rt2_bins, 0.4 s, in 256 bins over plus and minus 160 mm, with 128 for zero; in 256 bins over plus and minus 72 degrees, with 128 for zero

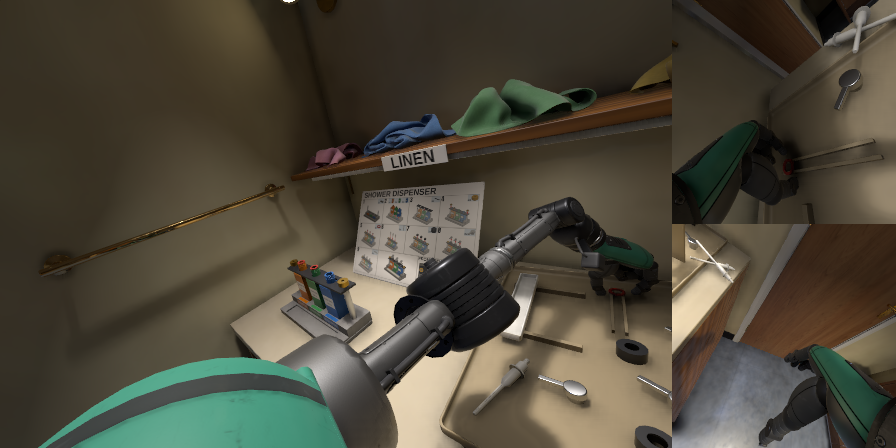R 448 -217 93, 0 0 -100, 100 1 0, 96, tips 15 -12 123, 21 106 124, 4 106 125, -13 107 122, -28 104 102. L 797 310 20, 19 17 -97, -69 72 -1, 23, tips 15 -21 124, 15 -73 126, 6 -44 74, -10 -40 66, -21 -39 59. Base. Head 67 9. Camera 176 85 439, 32 91 -27, 88 -39 -27

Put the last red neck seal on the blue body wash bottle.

0 128 128 128 128 128 128 0 128 128 128 128 128 128 128 128 128 128 128 128 128 128 128 127 129 129 128 127 127 231 128 119 128 128 134 127 128 128 128 128 128 128 128 128 128 128 128 128 128 128
